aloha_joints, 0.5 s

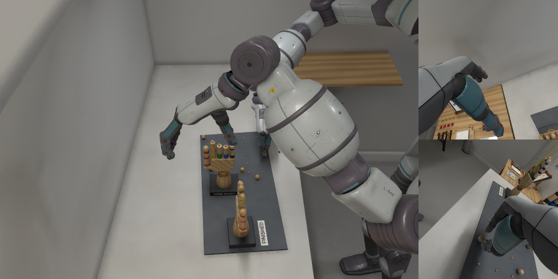R joints 54 65 -70 107 95 -47 -53, 524 -252 73, 1 1 -100, 18 98 1, 10, tips 21 36 153, 23 80 155, 9 54 93. L joints 87 33 -42 90 49 -101 35, 804 205 570, 0 0 -100, -100 0 0, 119, tips 22 14 152, 30 -130 154, 6 -130 154. Torso joints 554. Base. Camera 841 861 1215, -6 -72 -69, -99 14 -5
[1.517, 0.581, -0.738, 1.569, 0.853, -1.758, 0.604, 1.00, 0.022, 0.014, 0.152, 0.030, -0.130, 0.154, 0.006, -0.130, 0.154, 0.941, 1.130, -1.215, 1.867, 1.660, -0.822, -0.925, 0.09, 0.021, 0.036, 0.153, 0.023, 0.080, 0.155, 0.009, 0.054, 0.093, 0.554, 0.000, 0.000, 0.000]

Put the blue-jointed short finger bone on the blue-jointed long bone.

[1.516, 0.581, -0.738, 1.569, 0.853, -1.758, 0.604, 1.00, 0.022, 0.014, 0.152, 0.030, -0.130, 0.154, 0.006, -0.130, 0.154, 0.910, 1.091, -1.228, 1.823, 1.629, -0.796, -0.938, 0.05, 0.022, 0.041, 0.152, 0.024, 0.076, 0.154, 0.009, 0.054, 0.091, 0.554, 0.000, 0.000, 0.000]
